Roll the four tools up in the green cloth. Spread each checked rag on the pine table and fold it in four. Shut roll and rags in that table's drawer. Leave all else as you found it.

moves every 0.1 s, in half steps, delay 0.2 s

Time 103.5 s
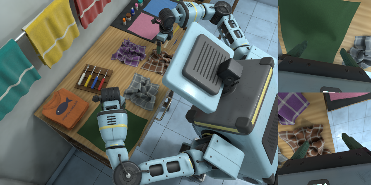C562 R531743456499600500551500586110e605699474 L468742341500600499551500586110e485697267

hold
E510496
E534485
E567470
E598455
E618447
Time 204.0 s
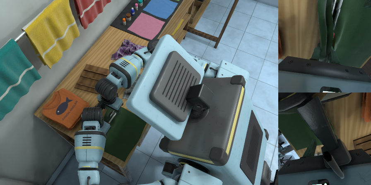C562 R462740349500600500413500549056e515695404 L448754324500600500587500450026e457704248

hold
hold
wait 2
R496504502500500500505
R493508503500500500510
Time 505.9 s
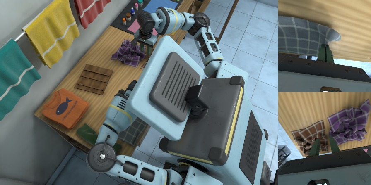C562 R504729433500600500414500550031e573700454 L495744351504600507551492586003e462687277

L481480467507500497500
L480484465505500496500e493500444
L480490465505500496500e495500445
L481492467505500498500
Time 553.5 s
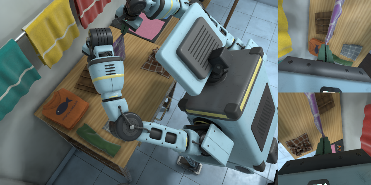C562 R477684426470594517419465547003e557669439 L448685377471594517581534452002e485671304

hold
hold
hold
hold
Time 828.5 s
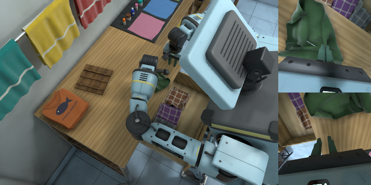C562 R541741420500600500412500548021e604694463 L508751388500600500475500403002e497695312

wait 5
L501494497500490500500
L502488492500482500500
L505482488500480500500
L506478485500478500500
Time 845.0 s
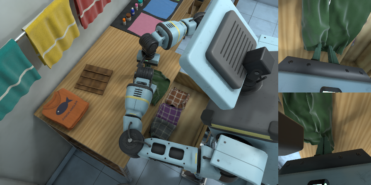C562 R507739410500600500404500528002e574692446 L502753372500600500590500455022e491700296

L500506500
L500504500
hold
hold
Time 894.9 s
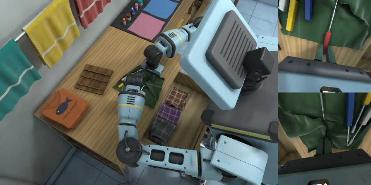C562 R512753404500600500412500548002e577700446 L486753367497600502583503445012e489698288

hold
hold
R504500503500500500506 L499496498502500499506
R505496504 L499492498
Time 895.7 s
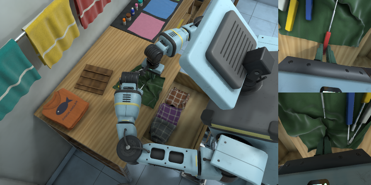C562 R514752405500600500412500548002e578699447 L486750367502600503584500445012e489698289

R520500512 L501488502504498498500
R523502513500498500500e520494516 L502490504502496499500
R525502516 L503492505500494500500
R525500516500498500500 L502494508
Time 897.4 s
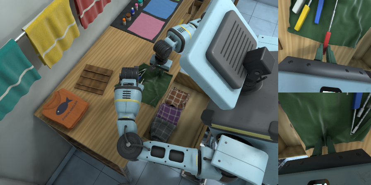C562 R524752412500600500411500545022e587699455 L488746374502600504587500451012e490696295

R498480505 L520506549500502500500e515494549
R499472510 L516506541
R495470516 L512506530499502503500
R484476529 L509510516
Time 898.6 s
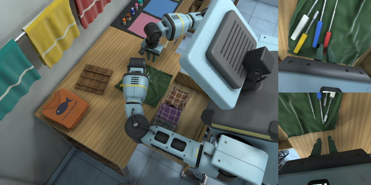C562 R511742432500600500412500548022e585692454 L494753387500600500586500450012e496698310

R500500500
hold
hold
L500500500500500500510
L500500500500500500505
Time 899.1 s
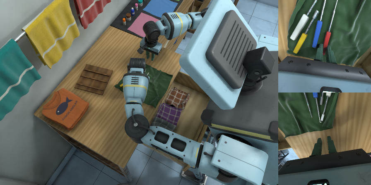C562 R511742432500600500412500548019e585692454 L494753387500600500586500450012e496698310

hold
hold
L500500500500500500505
hold
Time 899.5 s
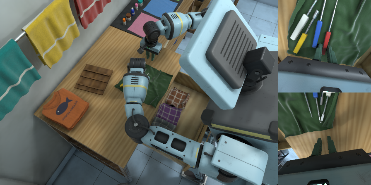C562 R511742432500600500412500548019e585692454 L494753387500600500586500450017e496698310

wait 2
L500494500
L500484500
L497476499
L497474499
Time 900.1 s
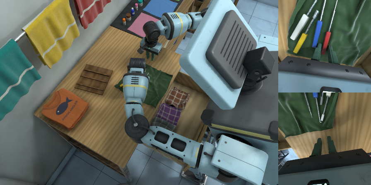C562 R511742432500600500412500548019e585692454 L494752387500600500586500450022e496697310

L490480503500506500500
L481490506500516500500
L466496512498524501500
L453498519498526501500
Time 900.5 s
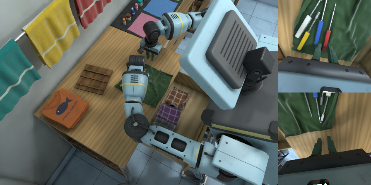C562 R511742432500600500412500548019e585692454 L491748387500600500584500445022e495695310

L447500524500526500500
L444500523500526500500
L452500521501526502500
L466500516501524502500
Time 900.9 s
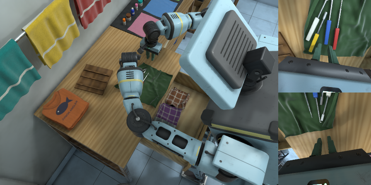C562 R511742432500600500412500548019e585692454 L480747392500600499571499429022e499693318

L478500510501518502500
L490498503501510502500
hold
L500500500500500500500
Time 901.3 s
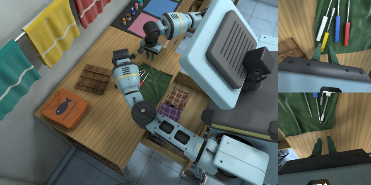C562 R511742432500600500412500548019e585692454 L475747394500600500561500420022e502692322

hold
hold
L497506499
L494514497
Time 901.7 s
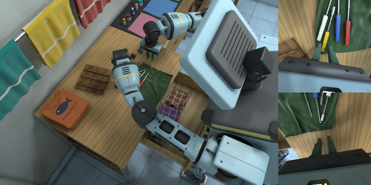C562 R511742432500600500412500548019e585692454 L475747394500600500560500420022e502692322

L493522495500498500500
L492524493
L492522493
L493516495
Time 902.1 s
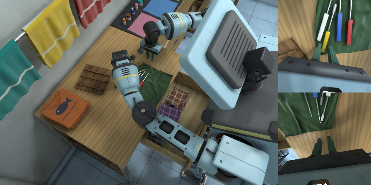C562 R511742432500600500412500548019e585692454 L473751393500600500561500421022e502694322

L496508497
hold
L500500500500500500496
hold
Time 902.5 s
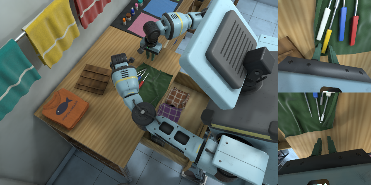C562 R511742432500600500412500548019e585692454 L472753393500600500561500421022e502695322

L500500500500500500496
L500500500500500500497
L500500500500500500496
L500500500500500500496
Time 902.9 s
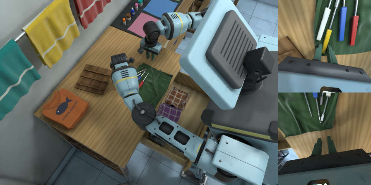C562 R511742432500600500412500548019e585692454 L472753393500600500561500421015e502695322

L500500500500500500496
hold
L500500500500500500497
L500500500500500500497
L500500500500500500497
L500500500500500500497
L500500500500500500497
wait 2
L500490500
L502478499
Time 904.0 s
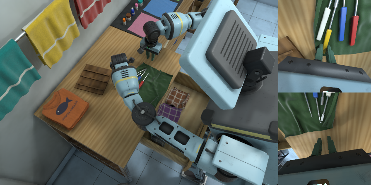C562 R511742432500600500412500548019e585692454 L472753393500600500561500421012e502695322

L504472498
L505474497500498500500e492482493
L517484493500488500500
L531494490500480500500
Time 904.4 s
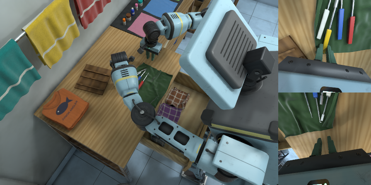C562 R511742432500600500412500548019e585692454 L473748392500600500562500421012e501692320

L549498485500476500500
L564498479500474500500
L570498478499474498500
L568500479501476497500e486506471
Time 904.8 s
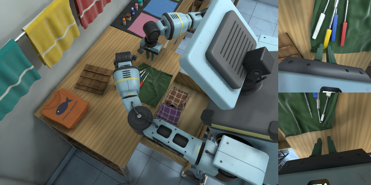C562 R511742432500600500412500548019e585693454 L483747389499600500574501433012e496693313

L555500484499476498500
L539500488499476498500
L522508495
L508514498500496500500
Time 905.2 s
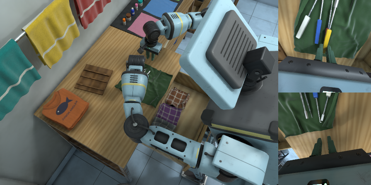C562 R511742432500600500412500548019e585692454 L495747385500600500585500448012e494695308

L502516499
L502516499
L500510500
hold
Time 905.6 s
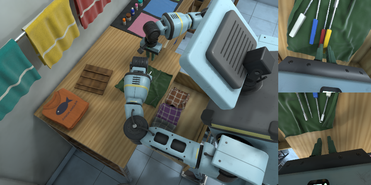C562 R511742432500600500412500548019e585692454 L497750385500600500586500450012e495697308

hold
hold
hold
L500500500500500500505
hold
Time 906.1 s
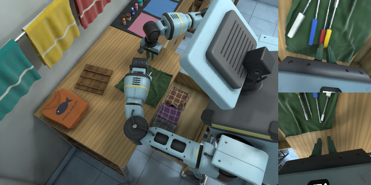C562 R511742432500600500412500548019e585692454 L496751385500600500586500450012e495697308

hold
hold
L500500500500500500505
hold
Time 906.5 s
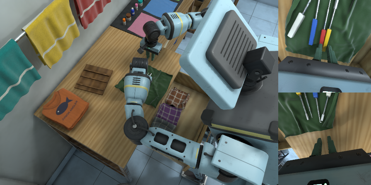C562 R511742432500600500412500548019e585692454 L496751385500600500586500450022e495697308

L500498500
L498492501
L494486506500502500500
L485488515500514500500
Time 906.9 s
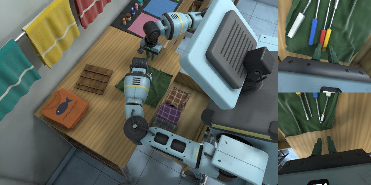C562 R511742432500600500412500548019e585692454 L496750385500600500586500449022e495697308

L475492525500526500500
L461496537500530500500
L452498549500530500500
L449498553500530500500
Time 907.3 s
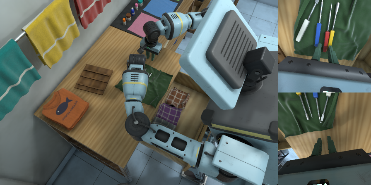C562 R511742432500600500412500548019e585692454 L489748392500600500575500434022e497695314

R500500500 L453498551501530502500
L463500541501530502500
L472500529501530502500
L482500517501520502500
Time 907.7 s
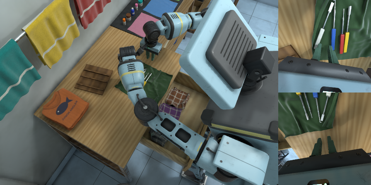C562 R511742432500600500412500548019e585692454 L481748401501600500561499421022e507692329

hold
hold
hold
L494510501500502500497
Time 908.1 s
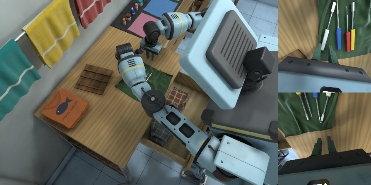C562 R511742432500600500412500548019e585692454 L479748403500600500554500416022e511690333

L489518501500506500500
L494520501
L498520501
L500516500
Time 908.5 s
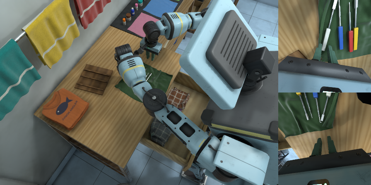C562 R511742432500600500412500548019e585692454 L477751403500600500551500414019e513691335

L500512500
hold
hold
L500500500500500500496
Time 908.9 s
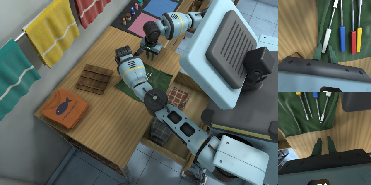C562 R511742432500600500412500548019e585692454 L477753403500600500551500414019e514693336

hold
hold
hold
L500500500500500500496
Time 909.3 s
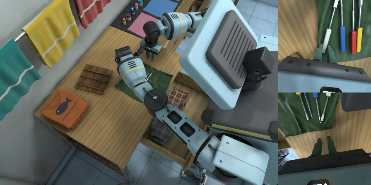C562 R511742432500600500412500548019e585692454 L477753403500600500551500414015e514693336

hold
L500500500500500500497
hold
L500500500500500500497
L500500500500500500497
L500500500500500500497
L500500500500500500497
L500500500500500500497
L500500500500500500497
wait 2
L500490500
L501478497
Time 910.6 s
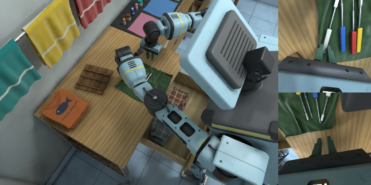C562 R511742432500600500412500548019e585692454 L477753403500600500551500414012e514693336

L500472496
L502474495500498500500
L509484491500486500500
L516494480500474500500e458500457
